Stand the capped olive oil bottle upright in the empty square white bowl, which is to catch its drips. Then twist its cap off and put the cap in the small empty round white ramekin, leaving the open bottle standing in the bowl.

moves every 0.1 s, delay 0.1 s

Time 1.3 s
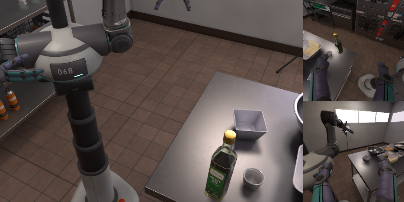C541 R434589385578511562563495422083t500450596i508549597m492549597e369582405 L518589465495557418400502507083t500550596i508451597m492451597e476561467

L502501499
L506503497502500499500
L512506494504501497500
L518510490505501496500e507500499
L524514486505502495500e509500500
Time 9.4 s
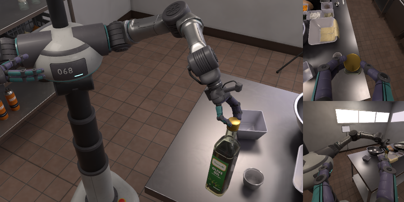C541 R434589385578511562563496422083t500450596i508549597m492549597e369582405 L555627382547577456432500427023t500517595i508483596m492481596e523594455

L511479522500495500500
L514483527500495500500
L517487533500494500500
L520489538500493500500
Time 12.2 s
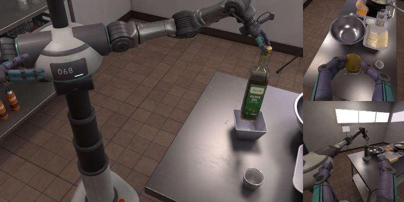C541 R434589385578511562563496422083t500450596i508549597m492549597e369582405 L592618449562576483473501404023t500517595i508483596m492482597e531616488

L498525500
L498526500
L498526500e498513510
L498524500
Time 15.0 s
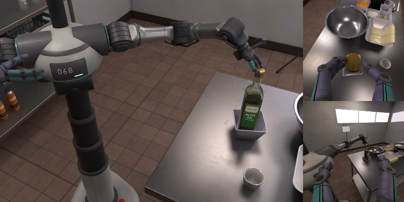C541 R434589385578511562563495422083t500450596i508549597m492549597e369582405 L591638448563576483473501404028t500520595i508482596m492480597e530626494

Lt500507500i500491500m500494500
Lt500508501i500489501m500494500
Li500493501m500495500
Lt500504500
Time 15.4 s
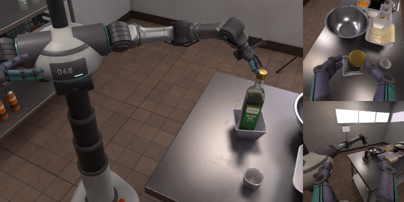C541 R434589385578511562563495422083t500450596i508549597m492549597e369582405 L591638448563576483473501404043t500528596i508473597m492474597e530627494

Lt500503500
L501501500500500499500m500498500
L502503501498498493500
L503504501496497485500t500501500i500498500m500498500
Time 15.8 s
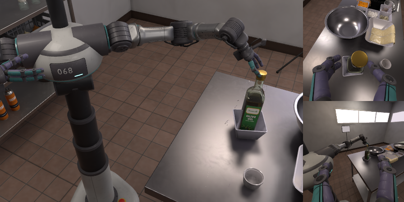C541 R434589385578511562563495422083t500450596i508549597m492549597e369582405 L592639449566573483474501403047t500531596i508472597m492472597e529628495

L504504501495496479500m500498500
L505503501495496476500t500501500i500497500m500497500
L505502500495496475500m500498500
L504502499495496475500t500501501i500498500m500498500
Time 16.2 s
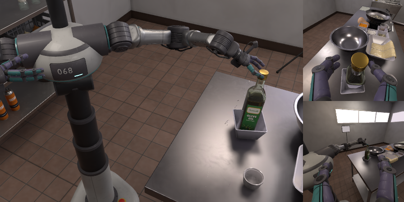C541 R434589385578511562563495422083t500450596i508549597m492549597e369582405 L594640449590540483481501402052t500533596i508470597m492470597e526636500

L504502499495498476500i500498500m500498500
L504502499495501478500t500501500
L504501499495506482500
L504500499496512486500t500498500m500501500
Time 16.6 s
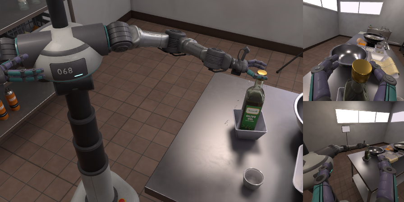C541 R434589385578511562563495422083t500450596i508549597m492549597e369582405 L596640448597513478478500403055t500534596i508468597m492468597e522642502

L503500498497518491500i500501500m500501500
L502500498498522495500t500499500
L503499498499525497500t500495500i500503500m500503500
L503499497499525497500t500489499i500507500m500507500
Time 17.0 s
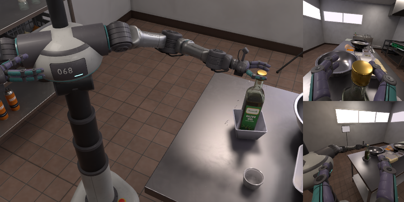C541 R434589385578511562563495422083t500450596i508549597m492549597e369582405 L597640446586503448448500414052t500533596i508469597m492470597e520641506

L502498497498523497500t500482498i500512499m500512499
L501498498498519498500t500501500i500499500m500498500
L500499498499511499500t500508500m500495500
Lt500512500
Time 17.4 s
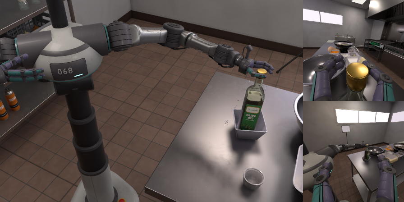C541 R434589385578511562563495422083t500450596i508549597m492549597e369582405 L597640445569500428428500431043t500527596i508473597m492473597e522636507

Lt500508500
hold
hold
Lt500498500
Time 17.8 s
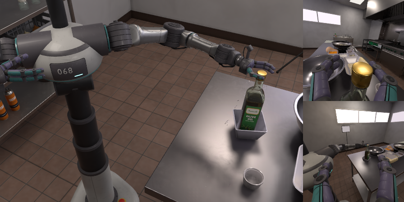C541 R434589385578511562563495422083t500450596i508549597m492549597e369582405 L597640445569500427427500431053t500535596i508470597m492470597e522636507

L500500501t500497500
L501500501t500497500
Lt500497500
L500500500t500497500
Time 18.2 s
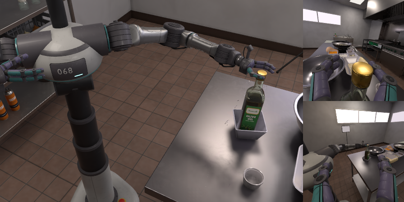C541 R434589385578511562563495422083t500450596i508549597m492549597e369582405 L598640445569500427427500431051t500533596i508470597m492470597e522636507

hold
hold
L502500493t500501500i500503500m500504500
L505499486i500506500m500507500
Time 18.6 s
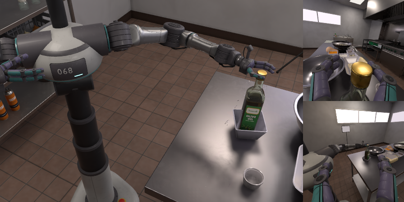C541 R434589385578511562563495422083t500450596i508549597m492549597e369582405 L598640444569500427427500431049t500531596i508471597m492471597e522636506

L505498484i500509500m500510500
L504499485t500499500i500508500
L503499491t500487499i500506499m500506499
Lt500498500i500501500m500501500
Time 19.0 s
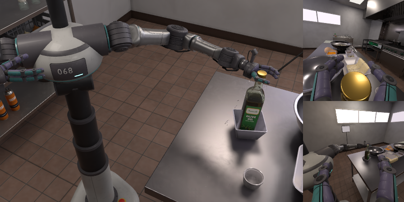C541 R434589385578511562563495422083t500450596i508549597m492549597e369582405 L600639438569500427427500431039t500529596i508479597m492480597e525636501

Lt500498500i500503500m500503500
Lt500498500i500505500m500504500
Lt500495500m500505500
Lt500495500i500505500m500505500
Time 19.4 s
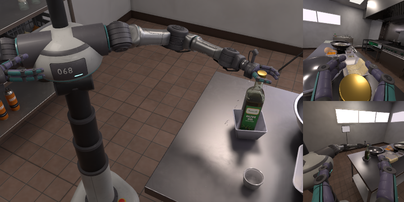C541 R434589385578511562563495422083t500450596i508549597m492549597e369582405 L600639438569500427427500431030t500525596i508483597m492483597e525636501

Lt500495500i500505500m500504500
Lt500495500i500505500m500505500
Lt500495500i500505500m500505500
Lt500495500i500505500m500505500
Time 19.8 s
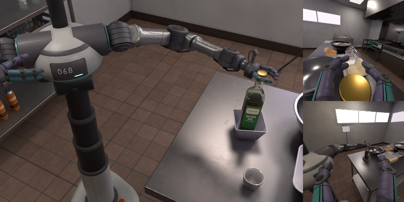C541 R434589385578511562563495422083t500450596i508549597m492549597e369582405 L600639438569500427427500431019t500519596i508489597m492489597e525636501

Lt500495500i500505500m500505500
Lt500495500i500505500m500505500
Lt500495500i500505500m500505500
Lt500495500i500505500m500505500
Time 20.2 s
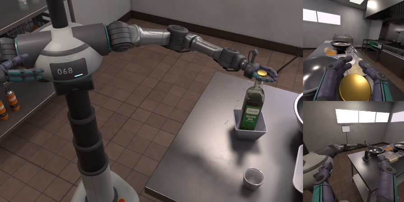C541 R434589385578511562563495422083t500450596i508549597m492549597e369582405 L600639438569500427427500431008t500513596i508494597m492494597e525636501

Lt500495500i500505500m500505500
Lt500495500
Lt500495500
Li500502499
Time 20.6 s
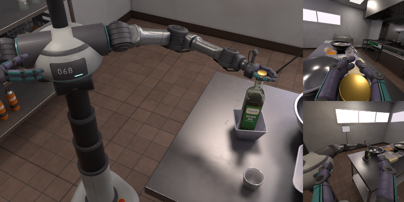C541 R434589385578511562563495422083t500450596i508549597m492549597e369582405 L600639438569500427427500431000t500508596i508498597m492498597e525636501

Lt500490495i500509496m500508496
Lt500480485i500518488m500517488
Lt500473474i500524480m500524480
Lt500476478m500521483
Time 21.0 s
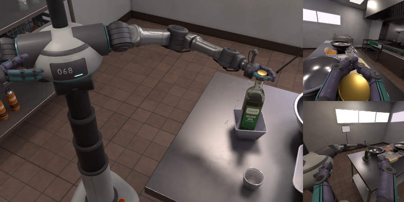C541 R434589385578511562563495422083t500450596i508549597m492549597e369582405 L600639438569500427427500431000t500496589i508509591m492508591e525636501

Lt500485488i500514489m500514490
Lt500494498i500506497m500510495
Lt500496501m500511494
Lt500497501i500507495m500514490
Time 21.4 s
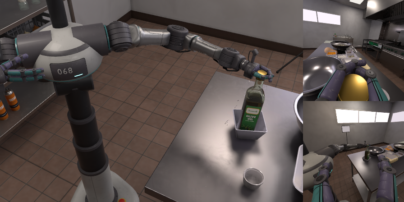C541 R434589385578511562563495422083t500450596i508549597m492549597e369582405 L600639438569500427427501431000t500490585i508514588m492509591e525636501

L501502499i500508493m500514490
L502504499
L503506499t500494498m500514489
L504507499
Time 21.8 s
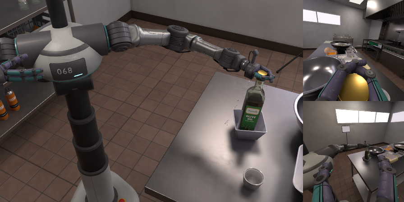C541 R434589385578511562563495422083t500450596i508549597m492549597e369582405 L600639437569500427427501431000t500491587i508515587m492509591e525636500

L505508500
L504509501t500490491
L503509501
hold
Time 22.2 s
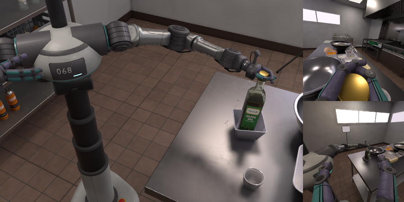C541 R433589385578511562563495422083t500450596i508549597m492549597e369582405 L601640437568501427427501432000t500489585i508515587m492509590e526635498

Lt500492495
hold
hold
hold
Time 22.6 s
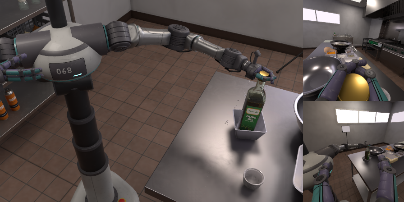C541 R433589385578511562563495422083t500450596i508549597m492549597e369582405 L601640437568501427427502432000t500490585i508515587m492509590e526635498

hold
Le495515500
hold
L502509503e495516499
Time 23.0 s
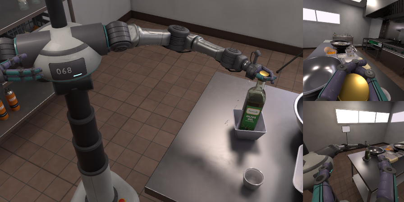C541 R433589385578511562563495422083t500450596i508549597m492549597e369582405 L601640437568502427427502432000t500490585i508515587m492509590e526636498

L502509503498499500500e495517499
L503509504498493500500
L504509505497486500500
L505509506497483499500
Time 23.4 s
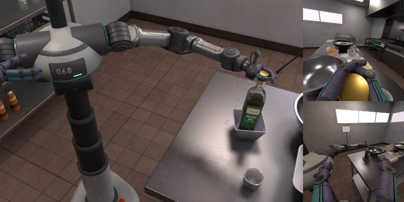C541 R433588385578511562563495422083t500450596i508549597m492549597e369582405 L602640437575502434434502425000t500489585i508515587m492509590e526636498

L505509507497481499500
L504509508497481499500
L504509508497481499500
L504509508497480499500
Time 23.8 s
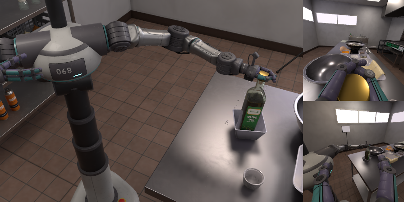C541 R433588385578511562563495422083t500450596i508549597m492549597e369582405 L603640439589502455455503411000t500489585i508515587m492509590e526636497

L504509508497479499500e502503492
L504509508497479499500e505496489
L503509508497480499500e507488488
L502509507497480499500e509478484
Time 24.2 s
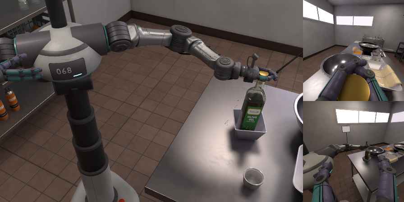C541 R433589385578511562563495422083t500450596i508549597m492549597e369582405 L604640442598502481481503402000t500489585i508515587m492509590e529632493

L502509507497480499500e511462475
L502508510497479498500e509453466
L502507511497479497500e504462463
L500507508497480497500
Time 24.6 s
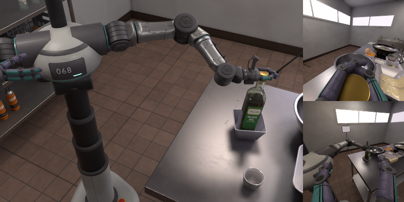C541 R433588385578511562563495422083t500450596i508549597m492549597e369582405 L605640445600502509509503400000t500489585i508515587m492509590e532615481

L499508507498481497500
L499508507498481498500
L500508505498481498500
L501508503498487498500
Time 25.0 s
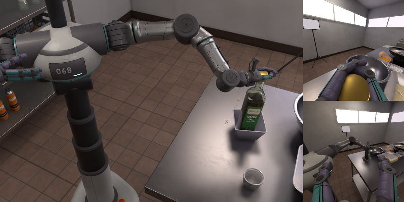C541 R433588385578511562563495422083t500450596i508549597m492549597e369582405 L604640448593501536536502407000t500490585i508516587m492509590e532613469

hold
L502508501499498497500
hold
hold
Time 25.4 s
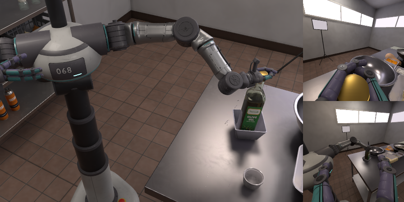C541 R433588385578511562563495422083t500450596i508549597m492549597e369582405 L603640448592502540540502408000t500489585i508516587m492509590e532613467

L501506501
L500504502t500494496i500505496m500511493
L499501502t500498499i500502499m500504498
L498499502t500501500i500499500m500499500
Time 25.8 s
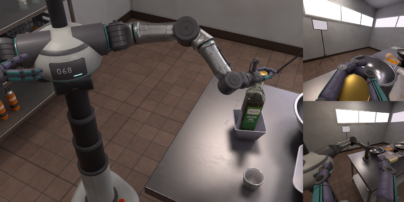C541 R434589385578511562563495422083t500450596i508549597m492549597e369582405 L603640449592501540540502408000t500490586i508515588m492508591e532612469

hold
Lt500501500i500500499m500500499
Lt500502500i500500499
Lt500507505i500492503m500495502
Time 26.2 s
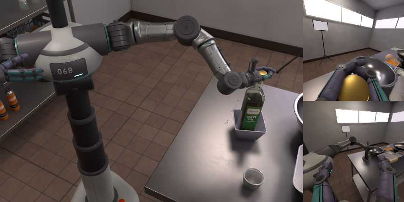C541 R434588385578511562563495422083t500450596i508549597m492549597e369582405 L603640449592500540540501408000t500490584i508514588m492506591e532612469

Lt500515509i500482507m500486505
Lt500524511i500473507m500477505
Lt500532511i500466507m500470504
Lt500536506i500462503m500466502
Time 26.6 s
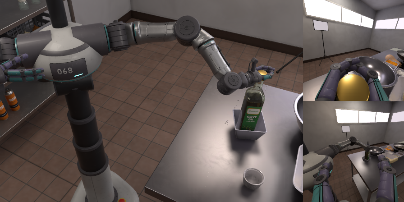C541 R434589385578511562563495422083t500450596i508549597m492549597e369582405 L603640449592500540540501408003t500507593i508495594m492489595e532612469

Lt500524505i500491501m500497500
Lt500499502i500517494m500521493
Lt500517500i500500501m500501501
Lt500512498i500498502m500496502
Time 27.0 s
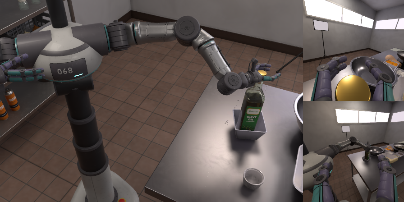C541 R434589385578511562563495422083t500450596i508549597m492549597e369582405 L603640449592500540540500408026t500526598i508489594m492489594e532612469

Lt500510498i500493503m500493503
Lt500497498i500499501
Lt500491499m500502500
Lt500489500
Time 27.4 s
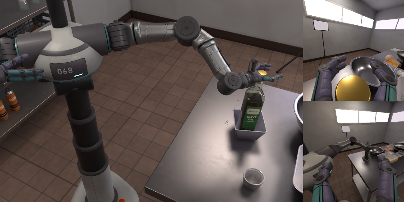C541 R434589385578511562563495422083t500450596i508549597m492549597e369582405 L603640449592500540540500408040t500533596i508482597m492482597e532612469

Lt500489500
Lt500489500
Lt500488498i500509498m500509498
Lt500476490i500520492m500520492
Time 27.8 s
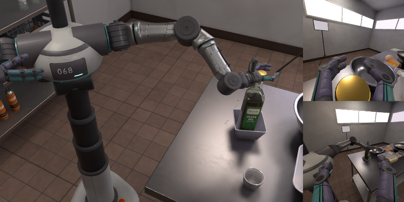C541 R434589385578511562563495422083t500450596i508549597m492549597e369582405 L603640449592500540540500408025t500520596i508484596m492484597e532612469

Lt500499500i500499500m500499500
L500500500499501501500t500505502i500492502m500492502
L496500499498505506500t500513505i500485504m500485504
L492501497497510512500t500504502i500495502m500495502
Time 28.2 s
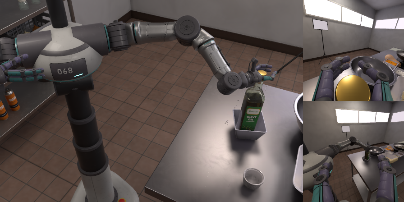C541 R434589385578511562563496422083t500450596i508549597m492549597e369582405 L602640449593504537537501407022t500517596i508484596m492484596e532612472

L489502497496514517500t500503500i500496500m500496500e501513542
L488503495496517520500t500505500i500494500m500494500
L488501494496518522500t500509500i500491500m500491500e495550536
L490498495498518523500t500511500i500489500m500489500e493532522
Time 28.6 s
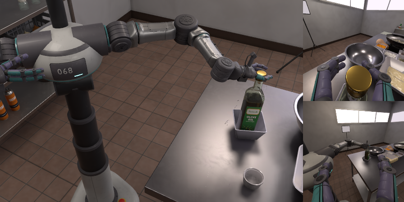C541 R434588385578511562563495422083t500450596i508549597m492549597e369582405 L597641446593533513514502401034t500523596i508478597m492478597e531625489

L492496501500517523500e495513514
L492495500500518523500
L494496500501519521500
L495497501502521517500
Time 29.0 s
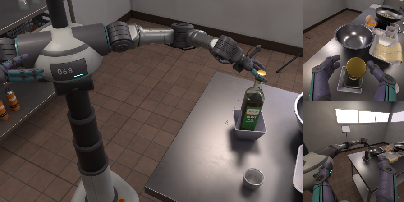C541 R434588385578511562563495422083t500450596i508549597m492549597e369582405 L593640445577563490486502401049t500531596i508470597m492470597e530629493

L496498501502524512500
L498499501501526508500t500499500m500501500
L500499501501528504500
L501500502501529502500i500501500
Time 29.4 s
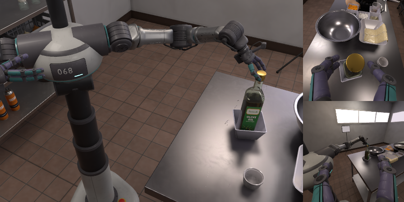C541 R434589385578511562563495422083t500450596i508549597m492549597e369582405 L592640445557573462445500417049t500530596i508470597m492471597e529631494

L501500502501530501500e500494502
L501499501501530500500t500499500
L501499501501526500500
L500499501501521500500
